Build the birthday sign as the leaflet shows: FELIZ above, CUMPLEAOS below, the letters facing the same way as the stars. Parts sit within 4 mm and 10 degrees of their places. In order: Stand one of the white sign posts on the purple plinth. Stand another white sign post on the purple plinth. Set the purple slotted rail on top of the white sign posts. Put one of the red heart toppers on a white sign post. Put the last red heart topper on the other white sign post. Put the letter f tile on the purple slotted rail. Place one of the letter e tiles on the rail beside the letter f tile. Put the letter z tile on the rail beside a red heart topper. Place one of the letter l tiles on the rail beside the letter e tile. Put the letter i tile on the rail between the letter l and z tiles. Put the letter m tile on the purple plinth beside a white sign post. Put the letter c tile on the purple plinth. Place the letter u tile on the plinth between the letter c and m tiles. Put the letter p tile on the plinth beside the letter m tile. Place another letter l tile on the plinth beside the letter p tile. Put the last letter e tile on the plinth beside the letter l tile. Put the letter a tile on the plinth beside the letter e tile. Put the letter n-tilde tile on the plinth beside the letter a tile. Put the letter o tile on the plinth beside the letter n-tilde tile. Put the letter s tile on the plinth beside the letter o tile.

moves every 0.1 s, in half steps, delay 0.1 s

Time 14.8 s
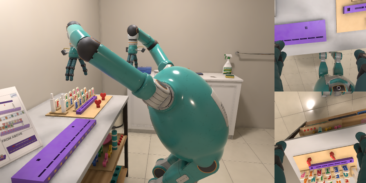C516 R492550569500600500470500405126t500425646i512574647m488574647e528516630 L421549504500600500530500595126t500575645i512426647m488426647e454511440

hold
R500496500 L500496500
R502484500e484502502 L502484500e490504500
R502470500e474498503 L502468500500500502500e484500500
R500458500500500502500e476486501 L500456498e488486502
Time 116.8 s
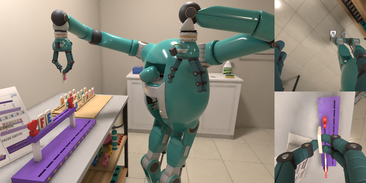C516 R411541479498600501599503486002t500490645i512508647m488510646e436502545 L542540422501600500444500583126t500575645i512426647m488426647e615496415

R503594473498500498500
R500596492498500498500
R500584498
R500564500500500498500
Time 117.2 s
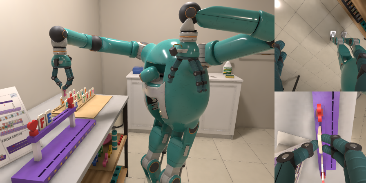C516 R412561473499600500599501486002t500490645i512508647m488510646e435513544 L542540422500600500444500583126t500575645i512426647m488426647e615496415

R500546500
R500522500
hold
hold
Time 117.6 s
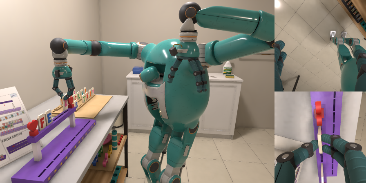C516 R412569473500600500599500486002t500490645i512508647m488510646e434516544 L542540422500600500444500583126t500575645i512426647m488426647e615496415

R500500500
R500502500500502500500
R500506500502506500500t500506498i500492497
R500508500502508500500
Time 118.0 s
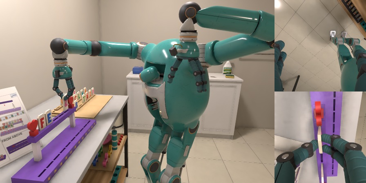C516 R412570473500600501599500483002t500490645i512508647m488510646e434516544 L542540422500600500444500583126t500575645i512426647m488426647e615496415

R500508500502506500500
R498506500
R500508500
R500510500
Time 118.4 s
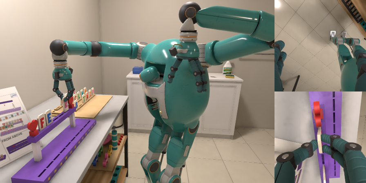C516 R412571473501600501598500481002t500490645i512508647m488509646e434517543 L542540422500600500444500583126t500575645i512426647m488426647e615496415

R500510500
R500512500
R500512500
R500512500
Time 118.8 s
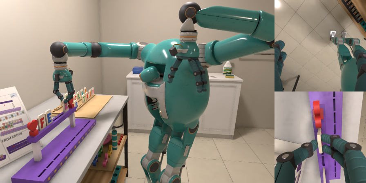C516 R412574473501600501598500481002t500490645i512508647m488509646e434519543 L542540422500600500444500583126t500575645i512426647m488426647e615496415

Re500496502
R500502500
R500502500
hold
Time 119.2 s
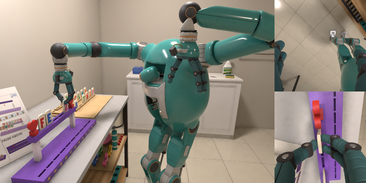C516 R412574473501600501598500482002t500490645i512508647m488509646e434518543 L542540422500600500444500583126t500575645i512426647m488426647e615496415

Rt500505498i500495498m500496499
Rt500502499i500498499m500499499
R500500500t500499500i500501500m500501500
Rt500498500i500502500m500502500
R500498500t500497500i500503500m500503500
Rt500496500i500504500m500504500
R498494500t500493500i500509500m500507500
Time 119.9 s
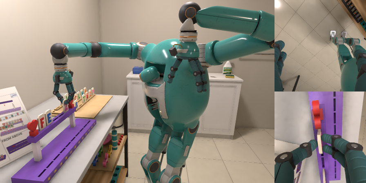C516 R412574473501600501598500482009t500486645i512511647m488512646e434518543 L542540422500600500444500583126t500575645i512426647m488426647e615496415

R500482500t500494500
R499466504i500506500m500505501
R495450517500500502500
R489446535501500504500
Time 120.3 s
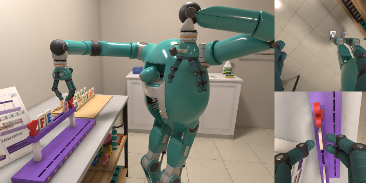C516 R412567474500600501598500481021t500480645i512519647m488519647e434515545 L542540422500600500444500583126t500575645i512426647m488426647e615496415

R478466563501500504500
R468494588501500504500
R464514597501498504500e474500597
R464520597501498506500e482500595
